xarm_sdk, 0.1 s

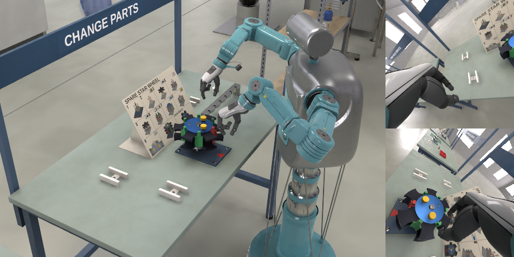R 455 -159 250, 0 0 -100, 88 48 0, 26, tips 15 19 124, 16 75 126, 6 44 74. L 402 299 347, 0 0 -100, -100 0 0, 6, tips 15 -32 124, 16 -62 125, 6 -44 74. Base. Camera 541 1841 1348, -1 -84 -54, -100 0 1
right.set_servo_cartesian([454.5, -158.5, 249.8, -179.8, -0.1, 118.9])
right.set_gripper_position(227)
right.move_thumb(14.9, 18.7, 124.3)
right.move_index(15.7, 74.7, 125.7)
right.move_middle(6.2, 43.8, 73.9)
left.set_servo_cartesian([401.8, 299.4, 346.8, 179.8, -0.1, -89.8])
left.set_gripper_position(52)
left.move_thumb(15.3, -31.9, 124.3)
left.move_index(15.8, -61.8, 124.9)
left.move_middle(6.2, -43.8, 73.9)
base.move(0.0, 0.0, 0.0)

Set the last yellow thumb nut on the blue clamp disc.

right.set_servo_cartesian([447.5, -191.5, 249.8, -179.8, -0.1, 136.9])
right.set_gripper_position(223)
right.move_thumb(15.4, 18.9, 125.0)
right.move_middle(6.2, 43.8, 74.1)
left.set_servo_cartesian([401.9, 299.6, 346.8, 179.8, 0.0, -89.8])
left.set_gripper_position(54)
left.move_thumb(15.4, -32.3, 124.3)
left.move_index(15.7, -61.8, 124.9)
left.move_middle(6.3, -43.9, 73.3)
